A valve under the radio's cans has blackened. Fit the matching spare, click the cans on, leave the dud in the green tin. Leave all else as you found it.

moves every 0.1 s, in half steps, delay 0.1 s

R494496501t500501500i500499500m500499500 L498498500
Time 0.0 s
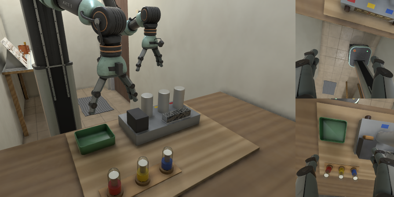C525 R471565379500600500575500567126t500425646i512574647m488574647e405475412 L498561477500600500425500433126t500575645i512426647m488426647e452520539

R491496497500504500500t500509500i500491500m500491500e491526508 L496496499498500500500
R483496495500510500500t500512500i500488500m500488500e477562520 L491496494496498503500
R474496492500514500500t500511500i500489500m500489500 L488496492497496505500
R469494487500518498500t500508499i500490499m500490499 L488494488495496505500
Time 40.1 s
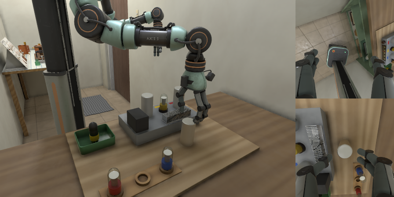C525 R532576384501600499552498414062t500460646i512539647m488539646e454510403 L512556547504594467511466406126t500575645i512426647m488426647e433520578

hold
R496498503
hold
hold
hold
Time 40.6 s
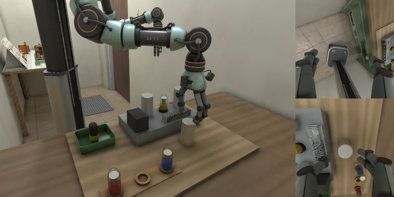C525 R532576385501600499552498414062t500460646i512539647m488539646e454511404 L512556547504594467511466406126t500575645i512426647m488426647e433520578

R498514502t500503499i500498499m500498500
R498532502t500512498i500491499m500491499
R498554502t500504499i500497499m500497500
R498564502t500513498i500489499m500489499
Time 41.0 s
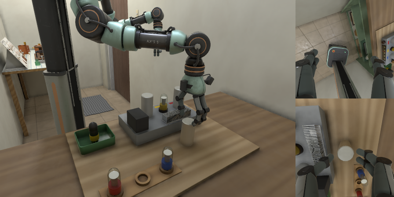C525 R532583385501600499552499414049t500467645i512534646m488534646e455510405 L512556547504594467511466406126t500575645i512426647m488426647e433520578

R498558500t500496501i500502501m500502501
R498542500i500503501
R496522501t500492502
Rt500496500
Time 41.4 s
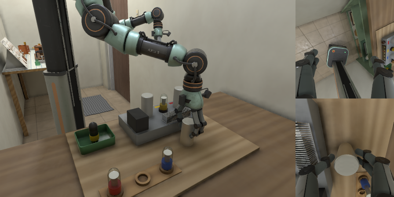C525 R532593385501600499552499414052t500465645i512534647m488534647e458510407 L513556547504594467511466406126t500575645i512426647m488426647e433520578

Rt500499500
Rt500505500i500495500m500495500
R498498500t500509500i500492500m500493500
Rt500510498i500492498m500492498
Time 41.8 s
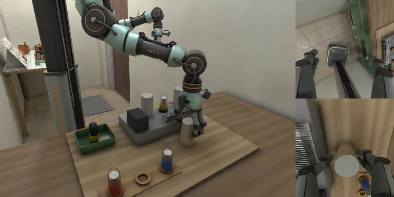C525 R532593385501600499552498414048t500467646i512532647m488532647e458510407 L512556547504594467511466406126t500575645i512426647m488426647e433520578

Rt500503500i500497500m500497500
Rm500499500
Rt500515496i500489498m500489498
Rt500529489i500477493m500478493
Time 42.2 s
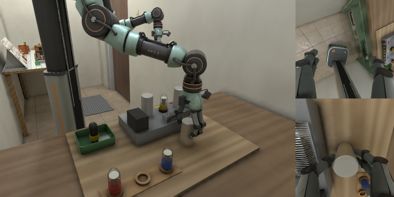C525 R532593385501600499552498414041t500471645i512529647m488528647e458510407 L512556547504594467511466406126t500575645i512426647m488426647e433520578

Rt500537482i500470489m500471489
Rt500534484i500471490m500473490
Rt500530487i500474491m500476492
Rt500523492i500479494m500480495
Rm500481495
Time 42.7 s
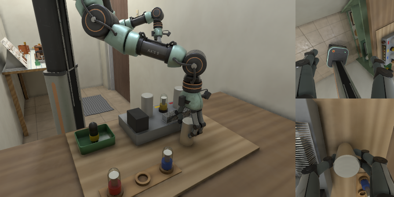C525 R532593385501600499552498414038t500474644i512528646m488527646e458510407 L512556547504594467511466406126t500575645i512426647m488426647e433520578

Rt500522492
R498494500
R498480500
R498460500
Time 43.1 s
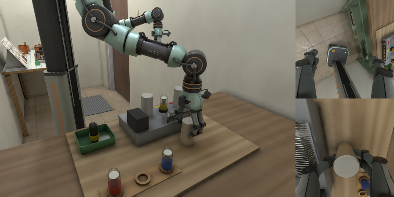C525 R532592385501600499552498414038t500473645i512528646m488527646e458510407 L512556547504594467511466406126t500575645i512426647m488426647e433520578

R498430500
R496406503i500480495m500482495
R490394512t500524492i500479494m500481494
R483396528t500527490i500477493m500478493
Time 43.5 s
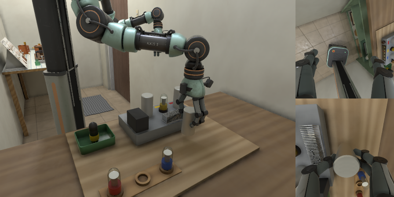C525 R532579385502600499551498414038t500473645i512528647m488527646e454511404 L512556547504594467511466407126t500575645i512426647m488426647e433520578

R471414552t500529488i500474491m500476492
R460436572t500530487i500473491m500475492
R451462590
R447480599i500474491
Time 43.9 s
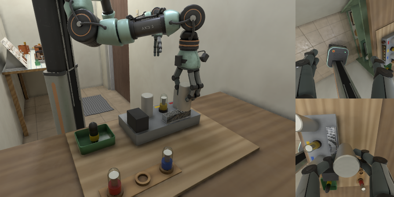C525 R527561395502600498552498414038t500473645i512528647m488527646e447514405 L512556547504594467511466406126t500575645i512426647m488426647e433520578

R447490597
R451492590t500529488i500475491m500476492
R462494572t500527490i500477492m500478493
R474496547t500520493i500482494m500483495
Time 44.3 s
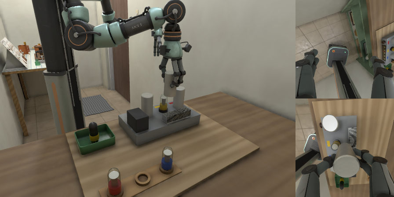C525 R515558417502600499551498414038t500473645i512528646m488527646e437522422 L512556547504594467511466407126t500575645i512426647m488426647e433520578

R487498521i500482495
R495500505500500502500
Rt500521493i500481495
hold
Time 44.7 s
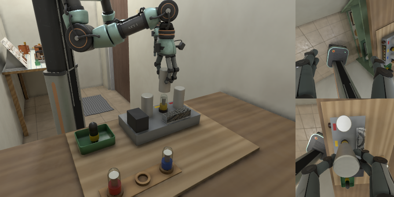C525 R513558422501600499551498414038t500473645i512528646m488527646e436523425 L512556547504594467511466407126t500575645i512426647m488426647e434520578

hold
hold
R498512500
R498530500
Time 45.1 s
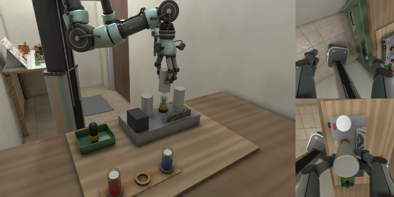C525 R513559421501600499551498414038t500473645i512528646m488527646e436523425 L512556547504594467511466407126t500575645i512426647m488426647e433520578

R496554501
R498570498
R498570498
R496560499t500524491i500479493m500480494
